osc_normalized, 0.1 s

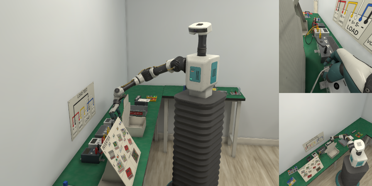R 323 -548 80, 3 47 -88, 100 -1 3, 7, tips 15 31 124, 15 64 125, 7 42 75, -10 40 66, -21 39 60. Base. Camera 1685 870 920, -72 -63 -30, -65 76 -1

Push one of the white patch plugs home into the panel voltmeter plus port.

[-0.001, -0.005, 0.006, 0.000, 0.000, 0.000, 0.81, 0.000, 0.000, 0.000, 0.000, 0.000, 0.000, 0.000, 0.000, 0.000, 0.000, 0.000, 0.000, 0.000, 0.000, 0.000, 0.000, 0.000, 0.000]
